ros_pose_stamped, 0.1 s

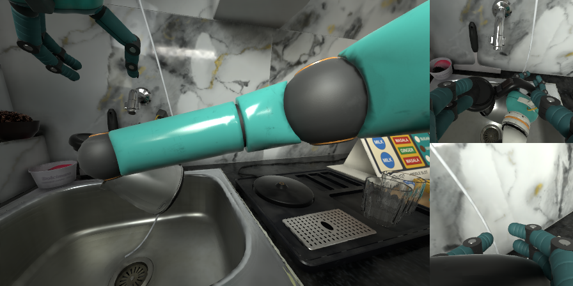R 660 5 163, 93 -36 -7, -36 -87 -33, 20, tips 0 -18 144, 12 16 146, -12 21 146. L 494 104 315, 85 3 -52, 4 -100 1, 70, tips 0 44 146, 12 -42 147, -12 -42 147. Base. Head -13 12. Camera 200 -21 243, 95 -22 -21, -22 -97 0
right_pose: {position: {x: 0.6596, y: 0.0053, z: 0.1627}, orientation: {x: 0.686, y: -0.250, z: 0.683, w: 0.012}}
right_gripper: {position: 0.0198}
right_thumb: {thumb_x: 0.0000, thumb_y: -0.0183, thumb_z: 0.1444}
right_index: {index_x: 0.0115, index_y: 0.0162, index_z: 0.1456}
right_middle: {middle_x: -0.0115, middle_y: 0.0212, middle_z: 0.1463}
left_pose: {position: {x: 0.4944, y: 0.1038, z: 0.3155}, orientation: {x: -0.872, y: -0.023, z: -0.490, w: 0.004}}
left_gripper: {position: 0.0695}
left_thumb: {thumb_x: 0.0000, thumb_y: 0.0442, thumb_z: 0.1459}
left_index: {index_x: 0.0115, index_y: -0.0425, index_z: 0.1470}
left_middle: {middle_x: -0.0115, middle_y: -0.0425, middle_z: 0.1468}
base: {forward: 0.0000, left: 0.0000, turn_left: 0.000}
head: {pan: -0.226, tilt: 0.211}

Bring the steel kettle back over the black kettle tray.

right_pose: {position: {x: 0.6586, y: 0.0055, z: 0.1657}, orientation: {x: 0.693, y: -0.261, z: 0.672, w: 0.004}}
right_gripper: {position: 0.0223}
right_thumb: {thumb_x: 0.0000, thumb_y: -0.0207, thumb_z: 0.1453}
right_index: {index_x: 0.0115, index_y: 0.0175, index_z: 0.1459}
right_middle: {middle_x: -0.0115, middle_y: 0.0196, middle_z: 0.1462}
left_pose: {position: {x: 0.4932, y: 0.1037, z: 0.3162}, orientation: {x: -0.871, y: -0.023, z: -0.490, w: 0.005}}
left_gripper: {position: 0.0701}
left_thumb: {thumb_x: 0.0000, thumb_y: 0.0444, thumb_z: 0.1459}
left_index: {index_x: 0.0115, index_y: -0.0428, index_z: 0.1470}
left_middle: {middle_x: -0.0115, middle_y: -0.0428, middle_z: 0.1468}
